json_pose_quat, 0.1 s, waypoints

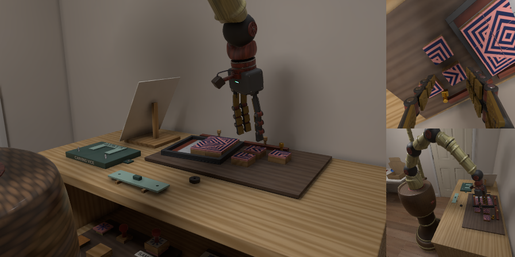R 747 4 99, 24 1 -97, 34 94 9, 61. Base. Camera 14 -480 319, 70 68 -24, 69 -72 -1
{"arm": {"position": [0.747, 0.004, 0.099], "rotation": [0.120, 0.176, 0.977, 0.026], "gripper": 0.061}, "base": [0.000, 0.000, 0.000]}

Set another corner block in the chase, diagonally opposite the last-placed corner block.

{"arm": {"position": [0.765, -0.029, 0.096], "rotation": [0.106, 0.063, 0.992, 0.017]}, "base": [0.001, 0.000, 0.000]}
